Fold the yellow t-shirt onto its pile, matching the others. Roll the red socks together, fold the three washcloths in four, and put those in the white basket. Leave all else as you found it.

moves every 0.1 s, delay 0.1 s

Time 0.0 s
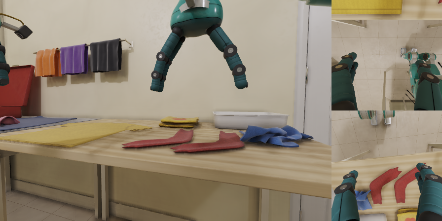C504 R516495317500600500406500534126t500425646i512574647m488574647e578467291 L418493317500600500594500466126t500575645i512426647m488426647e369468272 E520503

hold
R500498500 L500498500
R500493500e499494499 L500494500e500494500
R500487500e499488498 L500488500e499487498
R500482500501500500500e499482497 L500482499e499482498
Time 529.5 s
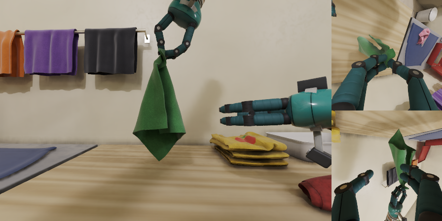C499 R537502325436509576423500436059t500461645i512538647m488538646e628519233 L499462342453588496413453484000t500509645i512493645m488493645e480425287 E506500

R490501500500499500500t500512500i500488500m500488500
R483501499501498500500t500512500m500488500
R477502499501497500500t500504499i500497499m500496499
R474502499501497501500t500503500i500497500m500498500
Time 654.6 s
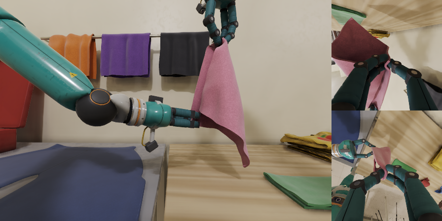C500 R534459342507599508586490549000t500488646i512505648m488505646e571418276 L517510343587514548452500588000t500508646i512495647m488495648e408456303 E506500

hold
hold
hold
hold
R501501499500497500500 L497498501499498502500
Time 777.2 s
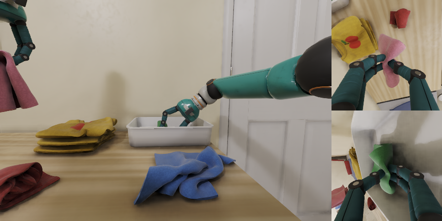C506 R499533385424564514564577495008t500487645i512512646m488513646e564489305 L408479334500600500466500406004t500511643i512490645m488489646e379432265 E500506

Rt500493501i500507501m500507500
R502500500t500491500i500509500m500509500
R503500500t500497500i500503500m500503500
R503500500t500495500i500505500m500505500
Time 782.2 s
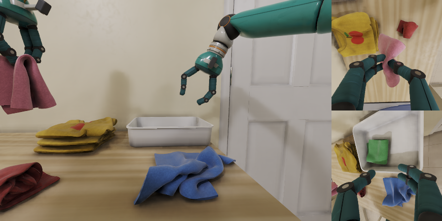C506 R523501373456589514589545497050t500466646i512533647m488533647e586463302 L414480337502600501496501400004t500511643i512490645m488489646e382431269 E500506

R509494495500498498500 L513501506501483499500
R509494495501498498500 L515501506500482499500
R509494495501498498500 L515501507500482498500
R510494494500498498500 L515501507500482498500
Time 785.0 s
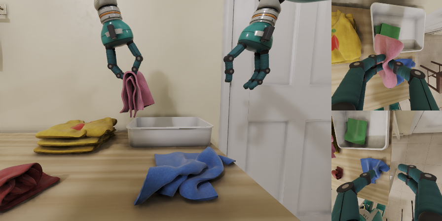C506 R553490353473596509596526513050t500466646i512533647m488533647e608456287 L473485363525594521597475496003t500510643i512490645m488489646e413427290 E500506

R511499491499499499500 L528501507501494490500
R511499491499499499500 L529501507502494490500e511502506
R511500491499499498500 L529502507502494491500e511501504
R511499491499499498500 L530502506501494491500e512502505
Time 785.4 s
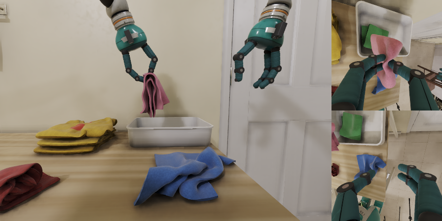C506 R559490348475597507596524515050t500466646i512533647m488533647e612455283 L487486366537589527592460506003t500510643i512490645m488489646e419429294 E500506

R511499490499499499500 L531501507501493490500
R510500490499499499500 L531503508501493491500
R510500490499499499500 L531503508501494491500
R510500490498499498500 L531503508501494491500
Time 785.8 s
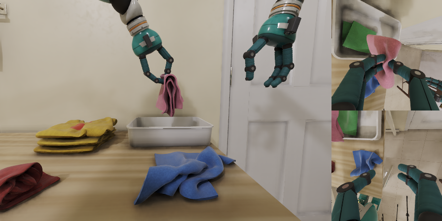C506 R563489344477597505596522516050t500466646i512533647m488533647e615454280 L501486370546583532584448514003t500510643i512490645m488490646e425431296 E500506

R510500489 L532503508501494492500
R510500489499499499500 L533503509501495492500
R510500489499499499500 L533504510500495493500e524507506
R509500489499499499500 L533505510500495493500e527507506
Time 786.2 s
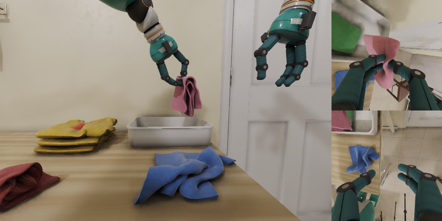C506 R567489340479598504596520517050t500466646i512533647m488533647e618454277 L514488373552578536577439520003t500510643i512490645m488490646e431434299 E500506

R508500488499499499500 L533505510500495494500
R508500488 L531505510500495494500
R507500489499500499500 L530504509500495494500
R505500489 L527505508500496495500
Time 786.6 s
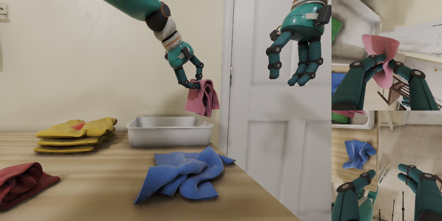C506 R572489334480598502597519517050t500466646i512533647m488533647e622453272 L530490378557572540569432526003t500510643i512490645m488490646e446439302 E500506

R505500490499500500500 L525505508500497495500
R505500491 L522504508500497496500
R504500492499500500500 L520503507500497496500
R503500492 L517503506500497496500
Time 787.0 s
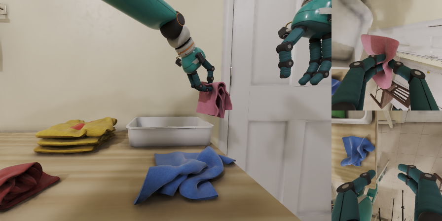C506 R573489330481598501597519517050t500466646i512533647m488533647e623453269 L540492381559569542563428529003t500510643i512490645m488490646e454444303 E500506

R502500493 L514503505500498497500
R502500495 L511503504500498498500
R502500496 L509502503500498498500
R501500497 L507501503
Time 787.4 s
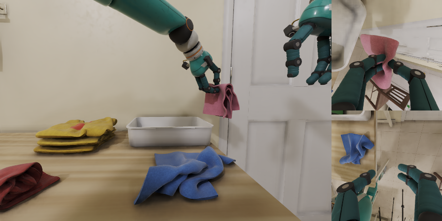C506 R575489327481598501597519517050t500466646i512533647m488533647e625453266 L546493383560567544559426532003t500510643i512490645m488490646e460449302 E500506

R501500498 L506501502
hold
L501500500500499499500
hold
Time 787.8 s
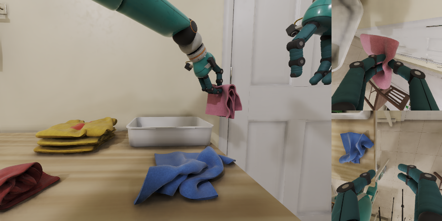C506 R575489326481598500597519517050t500466646i512533647m488533647e625453265 L549493384561566544558425532003t500510643i512490645m488490646e464451302 E500506

L500500500500500500500
hold
hold
hold
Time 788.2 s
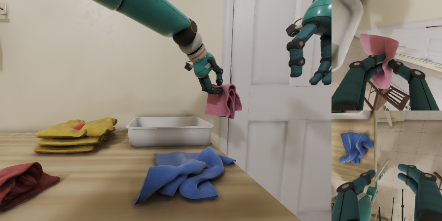C506 R575489326481598500597519517050t500466646i512533647m488533647e625453265 L549493384561566545558425532003t500510643i512490645m488490646e463451302 E500506

hold
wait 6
L500502501
L500504501500500499500
L500506501
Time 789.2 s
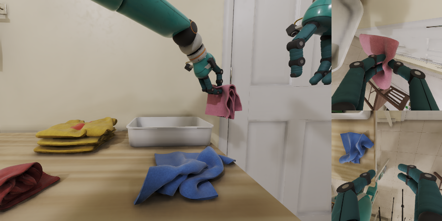C506 R575489326481598500597519517050t500466646i512533647m488533647e625453265 L549494384561566545558425532003t500510643i512490645m488490646e464451302 E500506

L499507502501500499500
L499508502
L499509502501500499500
L499511502501501498500
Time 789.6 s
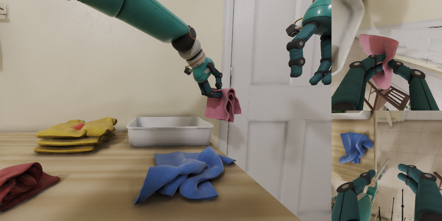C506 R575489326481598500597519517050t500466646i512533647m488533647e625453265 L549497385562565545557424531003t500510643i512490645m488490646e463453303 E500506

L498513502501501498500
L498513503501500498500
L498512503501500498500
L497513502501501498500e497505502
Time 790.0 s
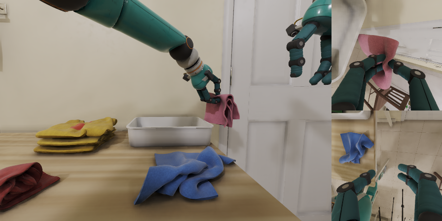C506 R575489326481598500597519517050t500466646i512533647m488533647e625453265 L548503386564562545555422529003t500511644i512490645m488490646e461456304 E500506

L496512503501501498500e495506501
L494511503501501498500
L492511503501502498500t500487494
L490510502501502499500
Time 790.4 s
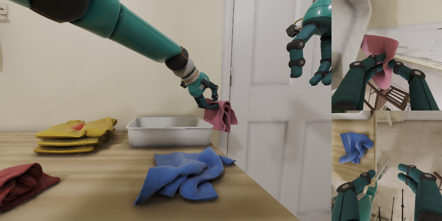C506 R575490326481598501597519517050t500466646i512533647m488533647e625453265 L546508387566560545553420527003t500511644i512490645m488490645e459460305 E500506

L488510502500502499500i500510496
L486508502500502499500
L486508502500503499500
L486508502
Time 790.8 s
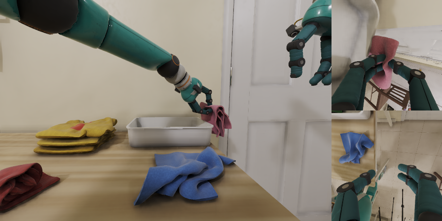C506 R575490326480598500597519517050t500466646i512533647m488533647e625453265 L541512388569558543553419525003t500511644i512490645m488490645e453464307 E500506

L487509501500502499500
L488507500500503499500
L488507500500504500500
L488506501500504500500
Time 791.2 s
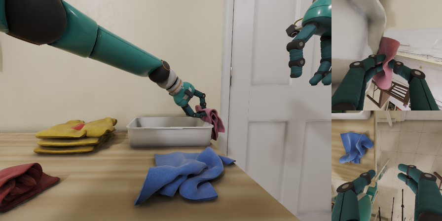C506 R575490326480598500597519517050t500466646i512533647m488533647e625453265 L535515388571558540553419522003t500511644i512490645m488490645e447468308 E500506

L489506501500503500500
L489506501500503500500
L488505500500503500500
L487504500500503500500
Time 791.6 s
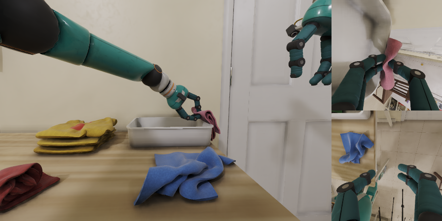C506 R575490326480598500597519517050t500466646i512533647m488533647e625453265 L530518388573558536555419519003t500511644i512490645m488490645e442472308 E500506

L487503500500503500500
L487502501500503500500
L486502500500503500500
L486502500500503500500
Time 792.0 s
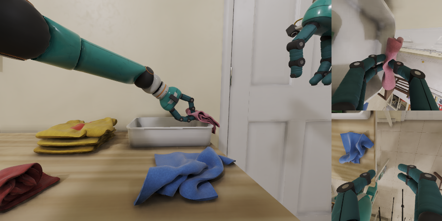C506 R575490326480598500597519517050t500466646i512533647m488533647e625453265 L525519388574558533556419517003t500511644i512490645m488490645e440474308 E500506

L487503500500503500500
L486504501500503500500
L487505500500503501500
L487506499499502502500
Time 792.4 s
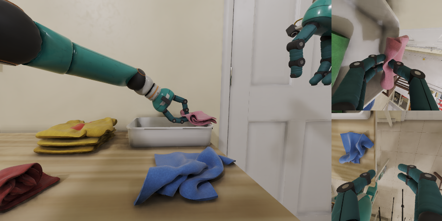C506 R575490326481598500597519517050t500466646i512533647m488533647e625453265 L518521389576558530556419515003t500511644i512490645m488490645e436476308 E500506

L487508499499502502500
L488508500500502502500
L490508500500502502500
L491508500499502502500
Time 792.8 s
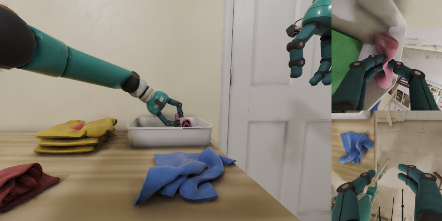C506 R575490326481598500597519517050t500466646i512533647m488533647e625453265 L513524388575561527559421513003t500511644i512490645m488490646e434477308 E500506

L493509500
L495508499500501502500
L495507499500501502500
L496506500500501501500
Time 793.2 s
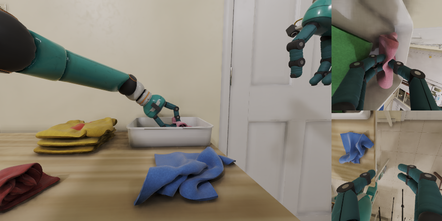C506 R575490326481598500597519517050t500466646i512533647m488533647e625453265 L510528388574563525562422513003t500511644i512490645m488490646e433479307 E500506

L497506500500501501500
L498504500500501501500
L499503500
L499502500
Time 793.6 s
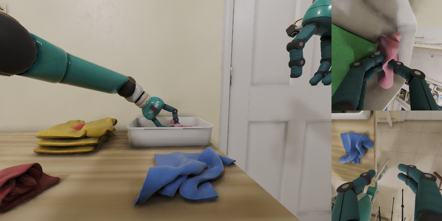C506 R575490326481598500597519517050t500466646i512533647m488533647e625453265 L509530388573564524563423512003t500511644i512490645m488490646e434480307 E500506

hold
hold
hold
L498500500
L496501500e498496501
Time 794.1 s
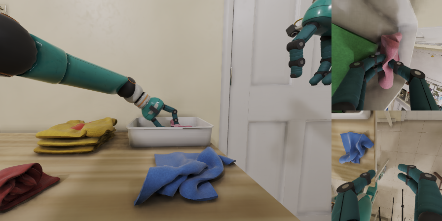C506 R575490326481598500597519517050t500466646i512533647m488533647e625453265 L509530388573564524563423512003t500511644i512490645m488490646e434480307 E500506

L495501500e497496501
L496500500
L497501500t500491496i500507497m500507497
L498500500t500501500i500499500m500498500
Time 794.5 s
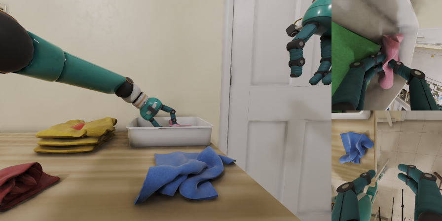C506 R575489326481598500597519517050t500466646i512533647m488533647e625453265 L507530388573564524563423512003t500511644i512490645m488490646e432479307 E500506

L499498500t500509502i500491501m500491501
L499497500t500508502i500493501m500493501
L498498500t500513501i500487501m500487500
L498498500t500505500i500495500m500493500
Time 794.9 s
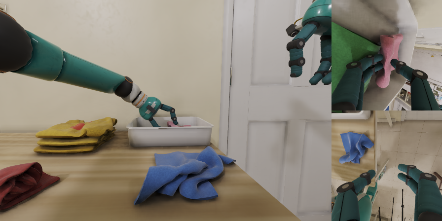C506 R575489326481598501597519517050t500466646i512533647m488533647e625453265 L506530388573564524563423512018t500518646i512483646m488484647e432479307 E500506

L497498500t500507500i500493500m500492500
L496498500t500503500i500497500m500495500
L494498500t500504500i500496500m500494500
L494498499
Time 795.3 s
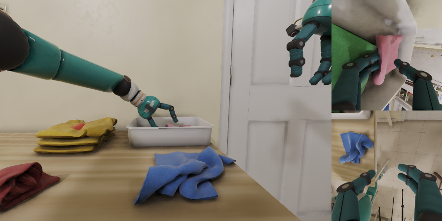C506 R575489326481598500597519517050t500466646i512533647m488533647e625453265 L505529388573564524563423512033t500526646i512476647m488475646e431478307 E500506

L496499499m500496500
Lm500498500
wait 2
L497498500500500501500m500501500
L493497498
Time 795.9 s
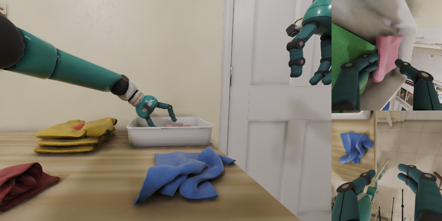C506 R575489326481598500597519517050t500466646i512533647m488533647e625453265 L503528388573564524563423512037t500527646i512474646m488472646e428477307 E500506

L487494496499500501500
L484492494499500502500m500501500
L485488494500500504500m500501500
L488485493499500505500
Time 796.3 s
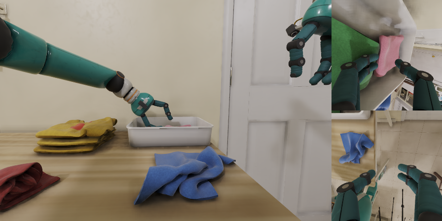C506 R575489326480598500597519517050t500466646i512533647m488533647e625453265 L498526386572566524565425513037t500527646i512474647m488473646e423475306 E500506

L490483492499501506500m500501500
L492484492499501506500
L495483492499500506500
L497483492499500507500
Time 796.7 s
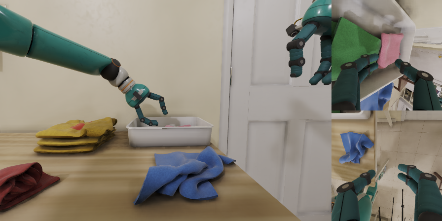C506 R575489326480598500597519517050t500466646i512533647m488533647e625453265 L493519383566572523571431513036t500527646i512474647m488474646e418467305 E500506

L500483492500501507500
L501483493500501507500
L502483492499501507500e506479499
Re500498499 L502483492499501507500e507479499
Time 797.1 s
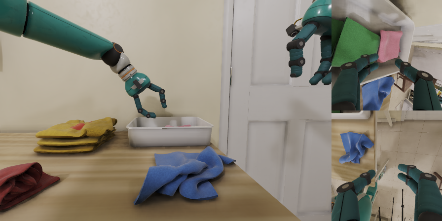C506 R575489326481598500597519517050t500466646i512533647m488533647e625453265 L492512380558578522578438513036t500527646i512474647m488474646e418458304 E500506

L504483492499501507500e508480497
L505483492499501507500
R500501500499500500500 L505486492499501506500
R500500500 L505487494500500505500
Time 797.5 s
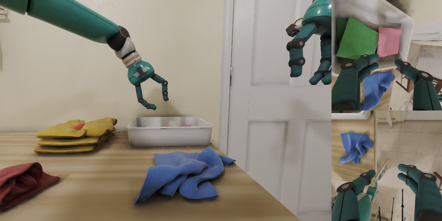C506 R575489326481598501597519517050t500466646i512533647m488533647e625452265 L493505376550584521584447512036t500527646i512474647m488474646e421449303 E500506

L504491496499500504500
L503494497
L501498499500500501500
L500499500
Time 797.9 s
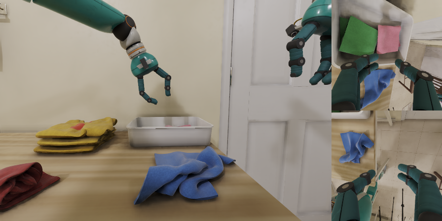C506 R575489326480598500597519517050t500466646i512533647m488533647e625452265 L495500374545587520587452512036t500527646i512474647m488474646e424445302 E500506

hold
hold
L500500498500502501500t500502500i500498500m500498500
L500500497501504502500
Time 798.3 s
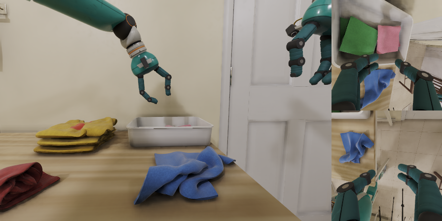C506 R575489326481598500597519517050t500466646i512533647m488533647e625452265 L495500374544587520587453512036t500527646i512474647m488474646e424445302 E500506

L501500494501506503500
L501500492502508504500
L501500489503510505500
L501500487503513507500
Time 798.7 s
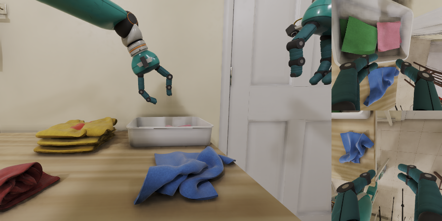C506 R575489326481598500597519517050t500466646i512533647m488533647e625452265 L495500371542589518590457501040t500529646i512472647m488472646e424445302 E500506

L501501485503515508500
L502501484503516508500
L502501484504517509500
L502501484504517509500e504490497
